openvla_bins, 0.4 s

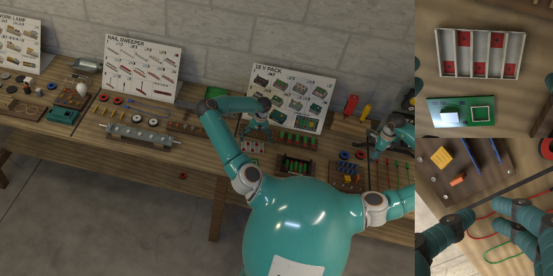R 747 88 1718, -6 65 76, 61 -58 54, 15, tips 0 -17 145, 12 16 147, -12 16 147. L 236 5 1875, -6 65 75, 100 9 0, 122, tips 0 70 146, 12 -69 147, -12 -69 146. Base. Camera 1485, 6 -65 -76

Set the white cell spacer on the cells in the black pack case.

128 128 128 128 128 128 31 128 128 128 128 128 128 128 128 128 123 131 135 127 127 128 247 128 128 128 128 128 128 128 128 128 128 128 128
